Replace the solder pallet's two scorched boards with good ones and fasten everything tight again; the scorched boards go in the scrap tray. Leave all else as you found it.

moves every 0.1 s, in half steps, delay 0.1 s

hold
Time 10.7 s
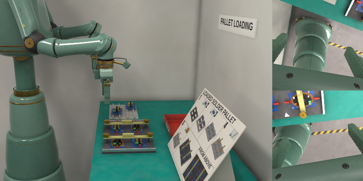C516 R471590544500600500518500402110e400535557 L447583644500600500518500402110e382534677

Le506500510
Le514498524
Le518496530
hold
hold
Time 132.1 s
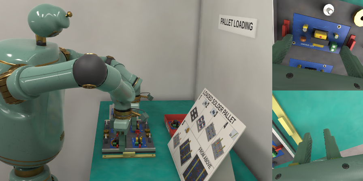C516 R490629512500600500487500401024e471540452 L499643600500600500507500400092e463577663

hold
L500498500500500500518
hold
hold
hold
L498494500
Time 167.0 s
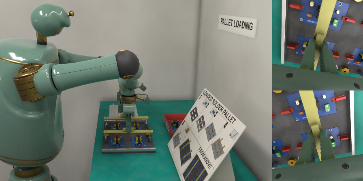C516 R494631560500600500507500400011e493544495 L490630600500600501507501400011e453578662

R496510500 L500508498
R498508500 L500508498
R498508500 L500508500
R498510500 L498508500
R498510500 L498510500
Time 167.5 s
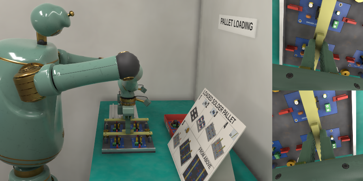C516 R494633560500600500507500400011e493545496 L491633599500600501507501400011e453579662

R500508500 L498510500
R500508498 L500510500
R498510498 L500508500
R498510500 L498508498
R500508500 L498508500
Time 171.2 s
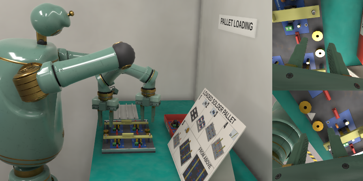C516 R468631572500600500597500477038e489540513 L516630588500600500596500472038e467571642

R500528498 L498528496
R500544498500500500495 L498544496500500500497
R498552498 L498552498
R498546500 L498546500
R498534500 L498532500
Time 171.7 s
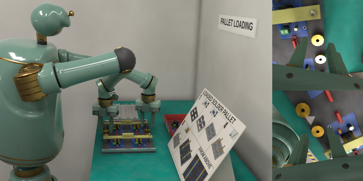C516 R468639572500600500597500477036e490545515 L516639587500600500596500472036e467576640

R500518498 L500518500
R500506500 L500508498
R500502500
L498500500
hold
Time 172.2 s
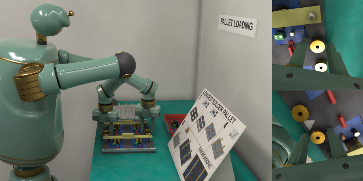C516 R468644572500600500597500477036e490548516 L516644587500600500596500472036e466579640

hold
R500502500500500500464 L500498500500500500464
hold
hold
hold
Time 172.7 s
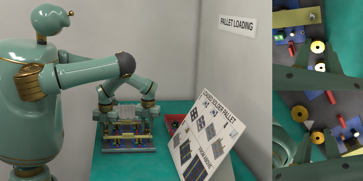C516 R469644572500600500597500477024e490548516 L516644587500600500596500472025e466579640

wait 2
R498492500 L498490500
R498480500 L498478500
R498460500 L500462500
R498448498 L500448502
R500450488 L498450512
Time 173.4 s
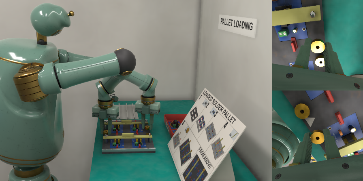C516 R468640572500600500597500477023e490545515 L516640587500600500596500472025e467576640

R500462474 L496460526
R503478456 L495478544
R503492444 L495492558
R501500450500500500500 L495500552
R501504466 L497504534
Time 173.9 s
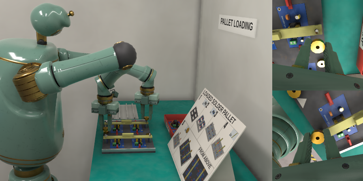C516 R469632562500600500597500477023e490538506 L515631598500600500596500472025e464571648

R500502482 L498502516
hold
hold
hold
R500502500 L500502500
R500504502 L500504500
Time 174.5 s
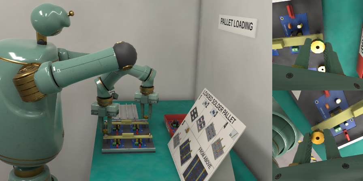C516 R469632558500600500597500477023e491538502 L515632601500600500596500472025e462571651

R500506502 L500506500
R500508500 L500508500
R500508500 L498508500
R498510500 L498508500
R498510500 L500508502
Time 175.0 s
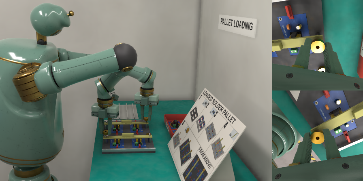C516 R469634559500600500597500477023e491539502 L515634601500600500596500472025e462573651

R498508500 L500508500
L498504500
R500502502
hold
hold
R500502502500546500500 L500502500500546498500
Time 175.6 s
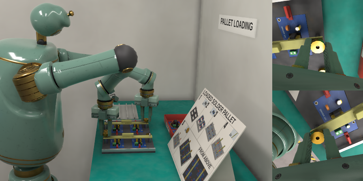C516 R469636558500600500597500477023e491540503 L515635601500600500596500472025e462574651

R500502502500592500500 L498502500500590498500e496524500
R500502502502610500500 L498502500500606500500
R500502502502612500500 L500502500500608500500
R500502502500614500500 L500502500500610500500
R498502502500612500500 L500502500500608500500
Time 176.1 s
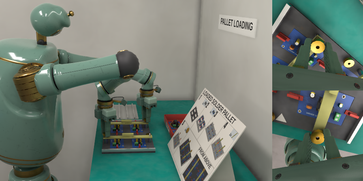C516 R469636558500600500556500417023e493545500 L515636601500600500553500415025e461578651

R498502502502612498500 L500502500500606500500
R498502502502614498500 L500502500500608500500
R498502502502614500500 L500502500500608498500
R498502502502612500500 L500502500500608498500e494526494
R498502502502612500500 L500502500500608500500
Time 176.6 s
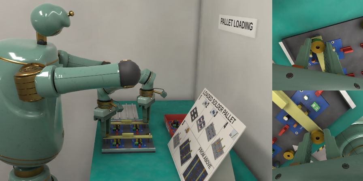C516 R469636558500600499446500416023e494552497 L515636601500600500448500414025e460582650

R498502502502612500500 L500502500500608500500
R498502502502612500500 L500502500500608500500
R498502502502612498500 L500502500500608498500
R498502502502612498500 L500502500500608498500
R498502502502614500500 L498502500502610500500e496524490
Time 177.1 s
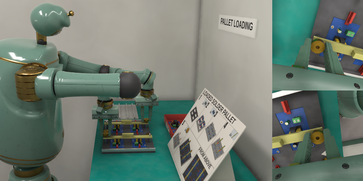C516 R469636558500600500400500504023e495561494 L515636601500600500400500498025e459587648

R498502502502614500500 L498502500502608498500
R498500504502612500500 L498502500500608500500
R500500504502612500500 L498502500500608500500
R500500504502614500500 L498502500500608500500
R500500504502612498500 L498502500500608500500
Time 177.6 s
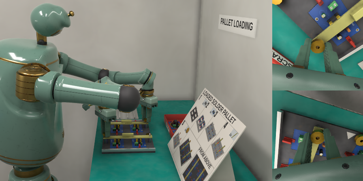C516 R469636558500600500453500588023e494571491 L515636601500600500445500583025e458592646

R500500504502612498500 L498502500500610500500e494522486
R500500504502612500500 L498502500500608500500
R500500504502612500500 L498502500500606500500
R500500504502614500500 L498502500500608500500
R500500504502614500500e494518500 L498502500500610500500e494522486
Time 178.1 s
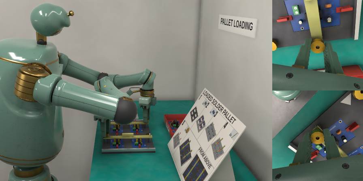C516 R469636558500600499553501585023e492582490 L515636601500600500540500591025e457597643

R500500504502614500500e498510500 L498502500502610500500
R500500504502606500500 L498502500500602500500
R500500504502566498500 L498502500500564500500
R500500504502526498500
L498502502500504500500
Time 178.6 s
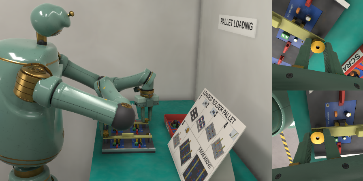C516 R469636558500600499598500521023e490587490 L515636601500600500593500537025e457601640

hold
R500500500500500500500
hold
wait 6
R500500500500496500514 L498502502500496500514
R500500502500476500511 L498502502500478500509
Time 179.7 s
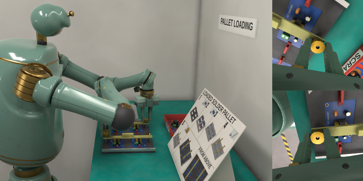C516 R469636558500600500598500519023e490588490 L515636601500600500593500536025e457601640

R498500504500452500500 L498500500500452500500
R498498502502422498500 L500498500500422500500
R498500500500400500500 L500498500500400500500
R500500500500390500500 L498498500500390500500
R500498500500390500500 L498498502500390498500e502488510
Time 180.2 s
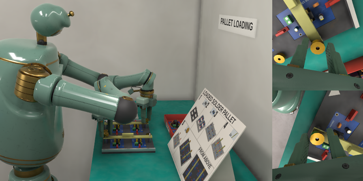C516 R469636559500600500574500568034e492582490 L515636601500600500561500579034e457598643

R498498500500390500500 L500498500500390498500
R498498500500390500500 L500498498498388500500
R500500500500390500500 L500498500498390500500
R500498500500388500500 L498500502500388500500
R498498500500390500500 L498498500500390500500
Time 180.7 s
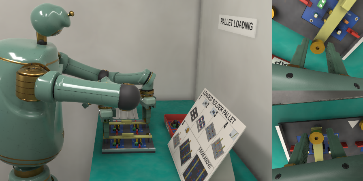C516 R469637559500600500469500595034e494570492 L515636601501600500453500588034e458593646

R498498498500390500500 L498498498500390500500
R498500498500390500500 L500498500500390500500e504488506
R500500500500390500500 L500498502498388500500
R500498500498390500500 L498500500498388500500
R498498500498388500500 L498498500500388500500
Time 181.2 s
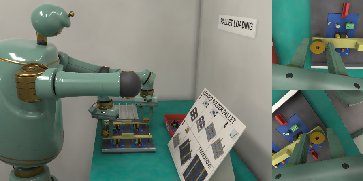C516 R469637559500600500405500531034e495560494 L515636601501600500401501514034e459589648

R498498500500388502500 L498498498500390500500
R500498500500388502500 L500498498498390500500
R500500500500390500500 L500498500498390500500
R498500500500388500500 L500498502498388500500
R498498498500388500500 L498500500498388502500
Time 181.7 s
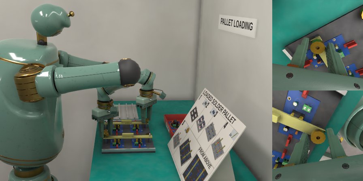C516 R469636559500600500426500433034e494551498 L515636601501600500438501421034e460583650

R500498498500390500500 L498498500500390502500e502488500
R500500500500388500500 L498498500500388500500
R500500500498390500500 L500498498500388500500
R498498500498390500500 L500500500500388500500
R498498500500396502500 L500500500500398500500
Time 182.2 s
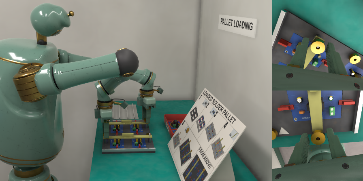C516 R469636559500600500531500405034e492544502 L515636601500600500547500412034e461579651

R498500500500434500500 L498498500498436500500
R500498500500476500500 L498498500498476500500
R500498500
hold
R498500500500504500466 L500498498500504500466
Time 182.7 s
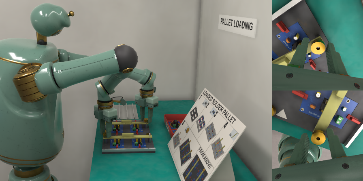C516 R469636559500600500566500425034e492540503 L515636601500600500578500437034e461576651

R498500500500524500500 L498498500500524500500
R500498500500548500500 L498500500500548498500
R498498502500578500500 L498500500500578498500
R498498502500600500500 L498500500500600500500
R498498502500610500500 L498500500500610500500
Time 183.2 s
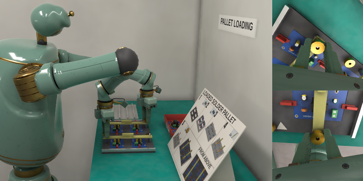C516 R470636558500600500527500404025e492543502 L515636601500600500543500410024e461578651

R498498502500614498500 L498500500500612500500
R498498502500612498500 L498500500502612500500
R498498502502612500500 L498500500500612498500e496524494
R498498502502610500500 L498500500500610500500
R498498504502612500500 L498500500502610500500
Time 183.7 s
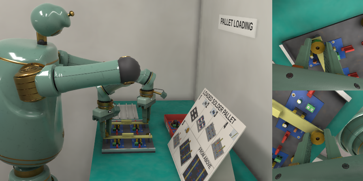C516 R469636558500600499430499429025e494549499 L515636601500600500443500418024e460583650

R498498504502612498500 L498500500500610500500
R498498504502610498500 L498500500500612498500
R498498504502612498500 L498500502500612498500
R498498504502612498500 L498500500502610500500e494524492
R500498504502612498500 L498500500502612500500
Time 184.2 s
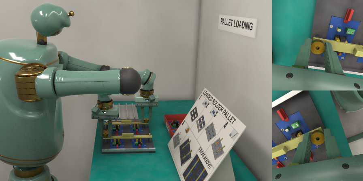C516 R469637558500600499403500525025e495558495 L515636601500600500400500508024e459587649

R500498504502612498500 L498500500500612500500
R500498504502612498500 L498500500500612500500
R500498504502610498500 L498500500500610500500
R500498504502612500500 L498500500500612500500
R500498504502612500500 L498500500500610500500e494522488
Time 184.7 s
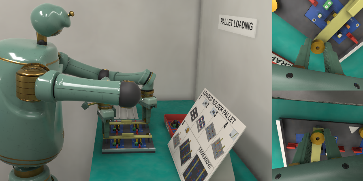C516 R469637558500600500473500596025e495568492 L515636601500600500457500590024e458592646

R500498504502612498500 L498500500500610500500
R500498504502612498500 L498500500500612500500
R500498504502612500500 L498500500500612500500
R500498504502610500500 L498500500500610500500e494520486
R500498504502614500500 L498500500500612500500
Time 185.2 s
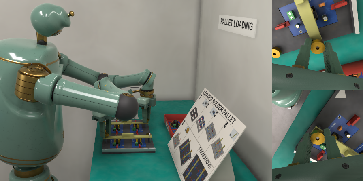C516 R469637558500600499570501572025e493579490 L515636601500600500557500582024e457597643

R500498504502604500500 L498500500500604500500
R500498504502564500500 L498500500500564500500
R500498502502524500500 L498500500500522500500
L498500500500504500500
hold
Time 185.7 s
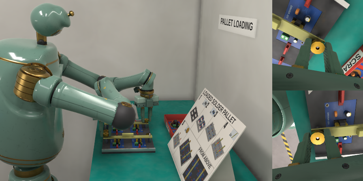C516 R469637558499600499598501519025e490586490 L515636601500600500593500535024e456600641

hold
R500498504502476498515 L498500500500476500514
R500498504502448498509 L498500500500448500510
R498498500500420500500 L498498502500420500500e502492508
R498498498500400500500 L500496500500398500500
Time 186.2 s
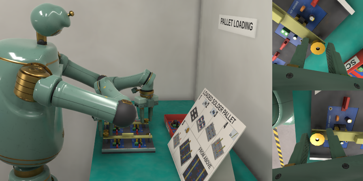C516 R469637559500600500590500543034e491585490 L514636601500600500582500558034e457600641

R500498500500392500500 L500498500500390500500
R500498500500390500500 L500500500500390500500
R498500500500388500500 L498498500500388500500
R498500498500388500500 L498498500500388500500e504486510
R500498498500390500500 L500498500500390500500
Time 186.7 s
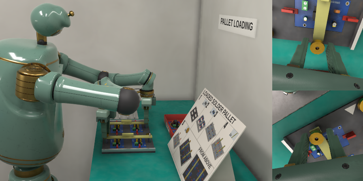C516 R469637559500600500510500599034e494574491 L515636601500600500493500600034e458595645

R500498500500388500500 L500498500500388500500
R498498500500390500500 L498498500500390500500
R498498500500388500500 L498498500500388500500
R500498500500388500500 L500498500500388500500
R500500500500388500500 L500498500500388500500e502488506
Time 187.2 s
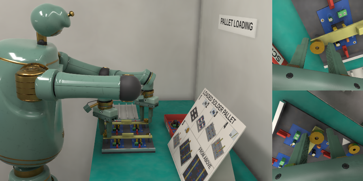C516 R469637559500600500419500558034e495563493 L515636601500600500410500544034e459590647

R498500500500390500500 L498500500498388500500
R498498500500390500500 L498500500500390500500
R500498500500390500500 L500498500500390500500
R500498498500390500500 L500498498500390500500
R500498500498388500500 L498498500500388500500
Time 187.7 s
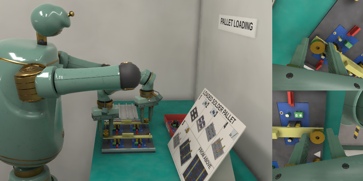C516 R469637559500600500409500459034e495554497 L515636601500600500417500444034e460586649

R498500500498390500500 L498498500498390500500
R498500500500388500500 L498498500498388500500
R500498498500390500500 L500498500500390500500e502488502
R500498498500388500500 L500498500500388500500
R498498500500388502500 L498498500500390500500
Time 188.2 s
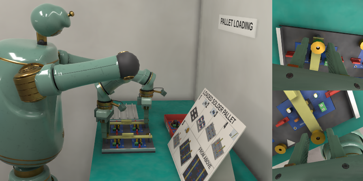C516 R469637559500600500490500400034e493546500 L515636601500600500507500400034e461581650

R498500500498390500500 L498498500500390500500
R500500500498398500500 L500500498498396500500
R500498500500436500500 L500498498498434500500
R500498500500476500500 L498498500
hold
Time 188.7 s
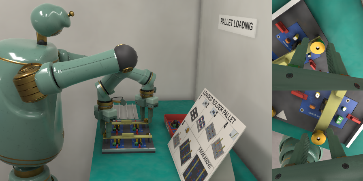C516 R469637559500600500564500423034e491540503 L515636601500600500577500436034e462576651

hold
R498498500500524500466 L500498500500524500466
R498498500500552500500 L500498500500550500500
R500500500500578500500 L498500500502578500500
R498500502502600500500 L500500500500600498500
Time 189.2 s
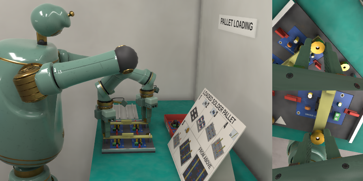C516 R469637558500600500544500410024e492541503 L515636601500600500559500419024e461577651

R498500502502610500500 L500500500500610500500
R498500502500610500500 L498500500500610500500
R498500502500610500500 L498500500500610498500
R498500502500612500500 L498500500500612498500e496524494
R498500502500612498500 L498500500502612500500
